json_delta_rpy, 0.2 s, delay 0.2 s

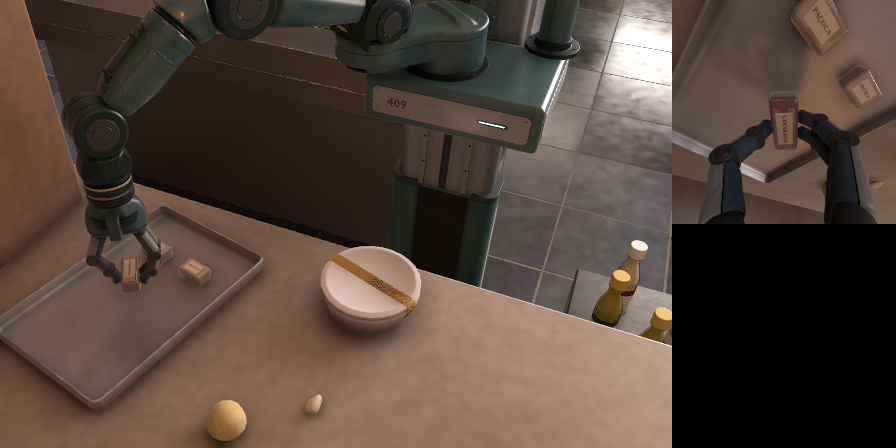R 560 -284 53, 9 6 -99, -60 80 0, 21, tips 0 -17 121, 10 18 123, -10 18 122. Camera 1059 246 718, -70 -30 -65, -41 91 1

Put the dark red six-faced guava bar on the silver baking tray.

{"arm": {"position": {"x": 0.9, "y": 1.7, "z": -0.1}, "grip": 0.06}}
